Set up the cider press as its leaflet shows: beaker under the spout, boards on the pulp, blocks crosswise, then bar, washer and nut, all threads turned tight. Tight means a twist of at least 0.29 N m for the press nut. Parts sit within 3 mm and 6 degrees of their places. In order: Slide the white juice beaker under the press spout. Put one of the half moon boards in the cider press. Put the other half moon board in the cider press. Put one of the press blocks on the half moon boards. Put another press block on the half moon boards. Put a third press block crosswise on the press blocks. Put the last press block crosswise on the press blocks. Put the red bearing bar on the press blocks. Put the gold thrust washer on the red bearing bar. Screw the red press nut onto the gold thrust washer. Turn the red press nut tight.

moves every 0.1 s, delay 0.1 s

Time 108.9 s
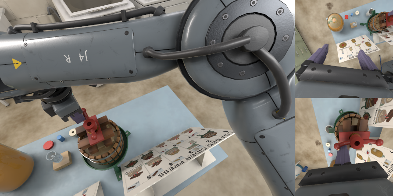C553 R449599307500600500562500421000e523519286 L371538241501598522600499501094e437490190 E471553

R541500506e541488521
R538500487e540489516
R531500474e532491510
R515500462e515494502
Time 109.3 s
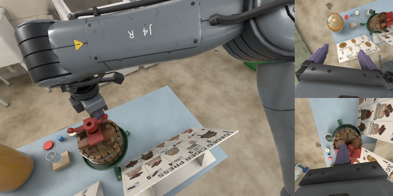C553 R465599303500600501561501421000e540514293 L371538241501598522600499501094e437490190 E471553

R498501458e498497496
R481501464e480500490
R468501475e468503484
R460501491
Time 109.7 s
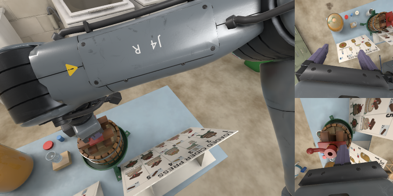C553 R458600288500600501561500421000e533514289 L371538241501598522600499501094e437490190 E471553

R459501508
R468500524
R480501534
R498500541
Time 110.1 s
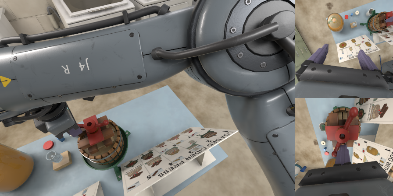C553 R445600297501600500561499421000e520519283 L371538241501598522600499501094e437490190 E471553

R514500539
R530500529
R539501514e538488519
R540501495
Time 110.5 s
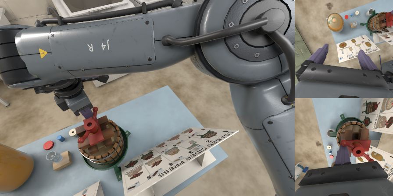C553 R456600309500600500562500421000e530517290 L371538241501598522600499501094e437490189 E471553

R535501479
R522500467
R508500460
R496500467
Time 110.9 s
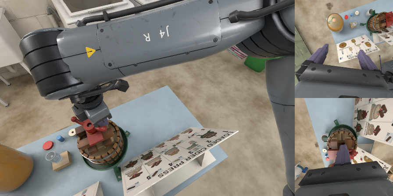C553 R466600296500600501561501421000e541514293 L371538241501598522600499501094e437490189 E471553

R490500479
R492501489
hold
R499500500
